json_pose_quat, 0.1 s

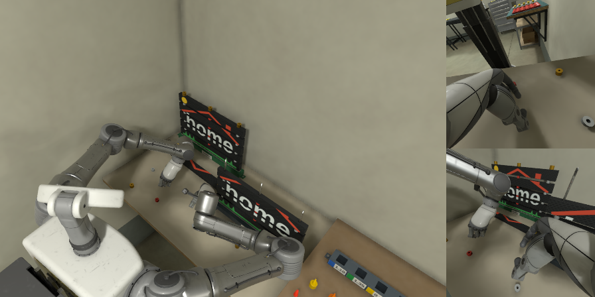R 550 35 160, -8 49 -87, 99 15 0, 15, tips 16 28 122, 18 71 123, 7 47 80, -11 43 70. L 621 283 47, 5 33 -94, 97 21 13, 16, tips 16 -28 122, 17 -73 124, 7 -47 80, -11 -43 71. Base. Camera -131 -519 1270, 62 39 -68, 56 -83 4
{"right": {"position": [0.550, 0.035, 0.160], "rotation": [0.196, -0.629, -0.733, -0.166], "gripper": 0.015, "thumb": [0.016, 0.028, 0.122], "index": [0.018, 0.071, 0.123], "middle": [0.007, 0.047, 0.080], "ring": [-0.011, 0.043, 0.070]}, "left": {"position": [0.621, 0.283, 0.047], "rotation": [0.084, -0.612, -0.772, -0.148], "gripper": 0.016, "thumb": [0.016, -0.028, 0.122], "index": [0.017, -0.073, 0.124], "middle": [0.007, -0.047, 0.080], "ring": [-0.011, -0.043, 0.071]}, "base": [0.000, 0.000, 0.000]}

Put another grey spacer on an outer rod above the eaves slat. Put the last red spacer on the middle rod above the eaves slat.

{"right": {"position": [0.548, 0.082, 0.134], "rotation": [0.198, -0.620, -0.741, -0.163], "gripper": 0.013, "thumb": [0.016, 0.029, 0.122], "index": [0.018, 0.073, 0.123], "middle": [0.007, 0.047, 0.081], "ring": [-0.011, 0.043, 0.071]}, "left": {"position": [0.638, 0.327, 0.047], "rotation": [0.117, -0.682, -0.700, -0.177], "ring": [-0.011, -0.044, 0.072]}}
